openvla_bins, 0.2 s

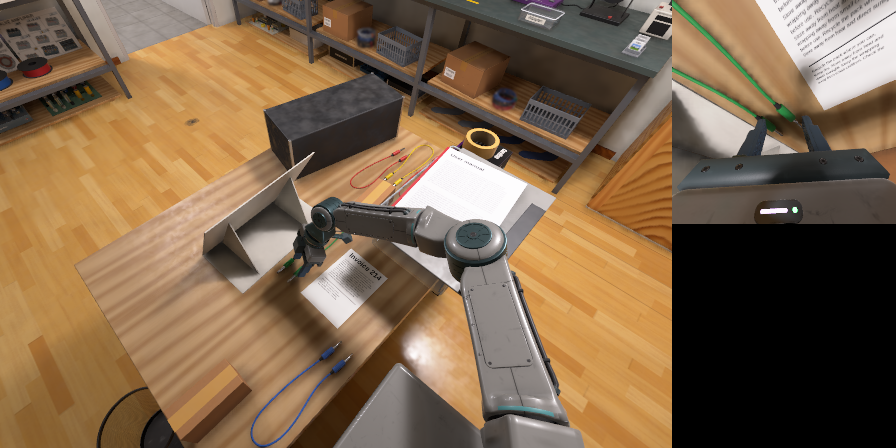R -104 116 952, -39 63 67, 26 78 -58, 51. Base. Head 42 53. Camera 1613, 0 -60 -80

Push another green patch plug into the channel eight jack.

128 129 130 128 127 129 106 128 128 128 128 128
